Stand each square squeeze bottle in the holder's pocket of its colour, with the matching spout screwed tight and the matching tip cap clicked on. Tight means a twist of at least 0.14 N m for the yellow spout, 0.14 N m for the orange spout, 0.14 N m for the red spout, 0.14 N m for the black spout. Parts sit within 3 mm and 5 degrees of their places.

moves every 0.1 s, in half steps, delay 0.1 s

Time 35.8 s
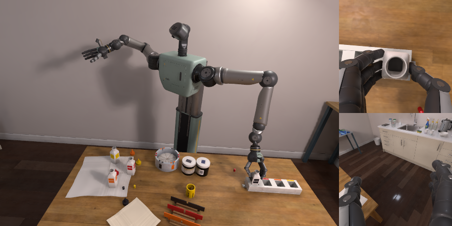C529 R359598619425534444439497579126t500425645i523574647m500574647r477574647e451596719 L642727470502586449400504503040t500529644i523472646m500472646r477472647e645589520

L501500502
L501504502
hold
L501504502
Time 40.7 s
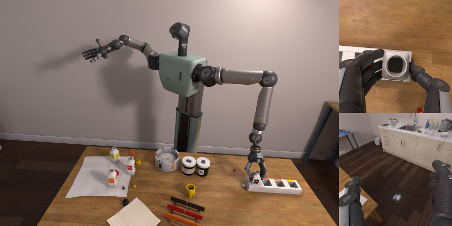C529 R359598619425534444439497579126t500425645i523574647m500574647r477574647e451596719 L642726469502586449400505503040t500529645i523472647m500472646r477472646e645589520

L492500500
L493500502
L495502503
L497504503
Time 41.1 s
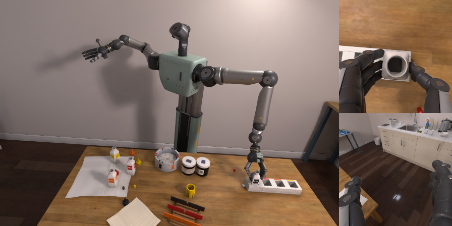C529 R359598619425534444439497579126t500425645i523574647m500574647r477574647e451596719 L642726469502586449400505503040t500529645i523472647m500472646r477472646e645589520

hold
L498504501
hold
L496504501
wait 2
L500500500500500500500
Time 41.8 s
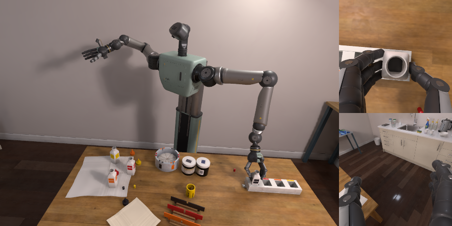C529 R359598619425534444439497579126t500425645i523574647m500574647r477574647e451596719 L642726470502586449400505503040t500529645i523472647m500472646r477472646e645589520

hold
hold
hold
L500500500
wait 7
Lt500487496i500508498m500508498r500509498
L498502501t500494498i500503499m500504499r500504499
L496504501t500501500i500499500m500499500r500499500
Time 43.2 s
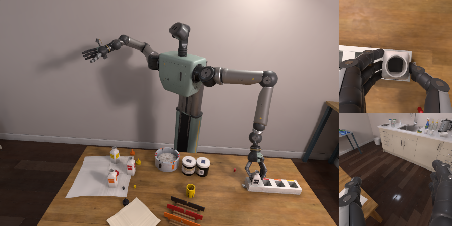C529 R359598619425534444439497579126t500425645i523574647m500574647r477574647e451596719 L642726470502586449400505503040t500530645i523472647m500472646r477472646e645589520

L496504501501500502500
hold
Lt500501500i500499500m500499500r500500499
Lt500502500i500499500m500499500r500499500
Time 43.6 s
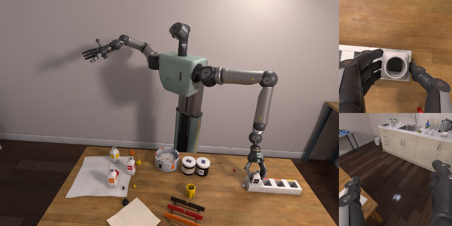C529 R359598619425534444439497579126t500425645i523574647m500574647r477574647e451596719 L642727470502586449400504503044t500531645i523470647m500470647r477470646e645589519

L496502501500500500500t500507500i500495500m500495500r500495500
L498500501t500509500i500491500m500491500r500491501
Lt500510500i500487500m500487500r500487500
Li500493500m500493500r500492500
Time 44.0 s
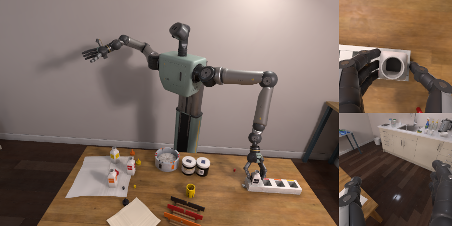C529 R359598619425534444439497579126t500425645i523574647m500574647r477574647e451596719 L641727470502586449400504503057t500537645i523463647m500463647r477463647e644590519

Li500498500m500498500r500498500
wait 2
L500498500
L500480500
L500454500
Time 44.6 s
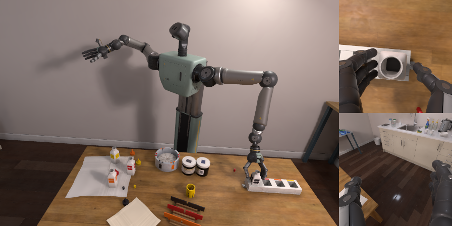C529 R359598619425534444439497579126t500425645i523574647m500574647r477574647e451596719 L641727470502586449400504503067t500542645i523459647m500458647r477459647e644590519

L498426501500502500500
L496406501498504499500e505424557
L475406499493506496500e501430556
L446418499489510495500
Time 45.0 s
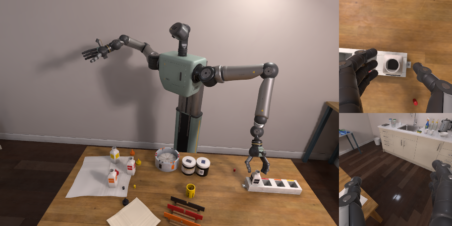C529 R359598619425534444439496579126t500425645i523574647m500574647r477574647e451596719 L641712470501586449400504505067t500542645i523459647m500459647r477459647e646577528

L422442497491510495500
L404468494496508499500
L392488492499506504500
L390496494503506505500e501518482
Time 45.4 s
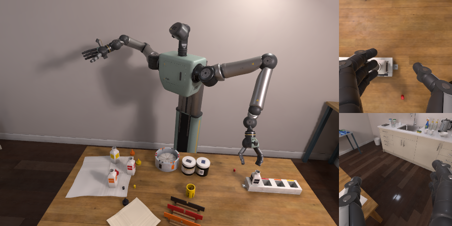C529 R359598619425534444439497579126t500425645i523574647m500574647r477574647e451596719 L625699469500583444401508511067t500542645i523459647m500459647r477459647e644569533

L391500496503506505500
L390500498503506505500
L390500500503506503500
L390500500502506501500
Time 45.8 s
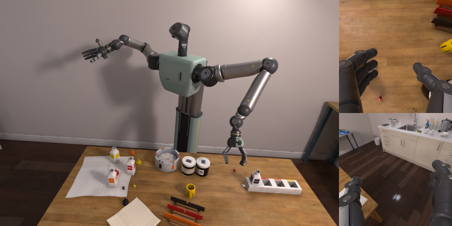C529 R359598619425534444439497579126t500425645i523574647m500574647r477574647e451596719 L600698469495584445401504515067t500542645i523459647m500459647r477459647e644574527

L389500502502506501500
L391500505499506502500
L390500508499506502500
L389500510499506502500
